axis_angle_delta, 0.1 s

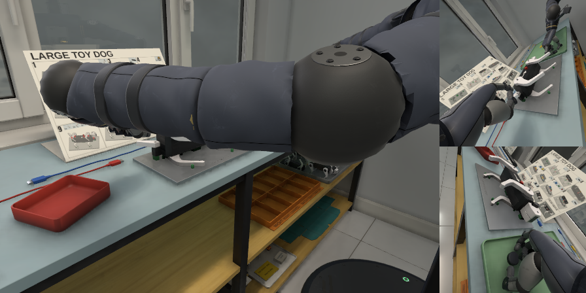R 435 -180 723, 0 0 -100, 94 34 0, 21, tips 17 22 106, 17 72 107, 6 43 74, -10 40 66, -21 39 59. L 644 220 817, 9 -36 -93, -23 90 -37, 0, tips 33 -78 94, 29 -110 121, 6 -40 64, -10 -38 59, -22 -37 55. Base. Camera 337 670 1024, 27 -89 -37, -96 -29 2

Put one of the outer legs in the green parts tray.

right position: 0.0 0.0 0.2; gripper: 2.1; thumb: -0.1 0.0 0.1; index: 0.0 0.0 0.0; middle: 0.0 0.0 0.0; ring: 0.0 0.0 -0.1; little: 0.0 0.0 0.0
left position: 0.0 0.0 0.0; thumb: 0.0 0.0 0.1; index: 0.0 0.0 0.0; middle: 0.0 0.0 0.0; ring: 0.0 0.0 0.0; little: 0.0 -0.1 0.0
base: 0.0 0.0 0.0
